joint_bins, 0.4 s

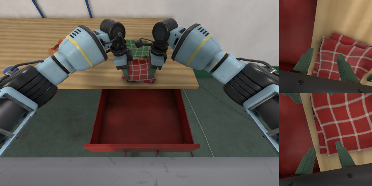R joints 102 13 -69 66 75 -91 -42, 612 -54 861, 0 18 -98, 100 1 0, 46. L joints 101 13 -66 65 -107 92 137, 614 59 858, -1 -18 -98, 100 0 -1, 54. Torso joints 384. Base. Head 0 55. Camera 195 0 1275, 57 0 -82, 0 -100 0

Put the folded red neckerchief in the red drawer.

119 133 125 137 118 140 131 131 121 129 124 129 119 114 128 131 128 128 128 128 128 128
